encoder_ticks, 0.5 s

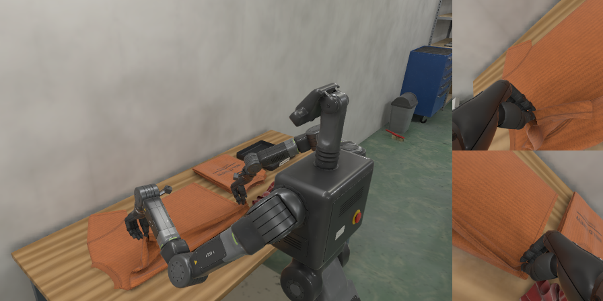R joints 79 46 -106 89 63 -52 55, 497 -246 53, -28 0 -96, 96 2 -28, 0, tips 13 39 125, 21 50 126, 4 51 125, -12 47 122, -28 49 109. L joints 38 19 -16 82 21 -90 13, 559 248 114, -20 0 -98, -98 -1 20, 0, tips 15 -40 125, 22 -50 126, 3 -47 125, -12 -47 122, -27 -49 109. Torso joints 371. Base. Camera -396 839 992, 61 -66 -43, -73 -68 2
2944,2572,838,3063,2766,1457,2674,0,13,39,125,21,50,126,4,51,125,-12,47,122,-28,49,109,2481,2260,1863,2986,2286,1026,2200,0,15,-40,125,22,-50,126,3,-47,125,-12,-47,122,-27,-49,109,371,0,0,2048

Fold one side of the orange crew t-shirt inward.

2929,2511,846,2943,2874,1435,2566,0,21,79,102,19,28,114,5,41,120,-12,47,122,-28,49,109,2570,2204,1838,2695,2272,1189,2140,0,21,-80,102,18,-27,113,5,-36,119,-12,-48,122,-27,-49,109,371,0,0,2048
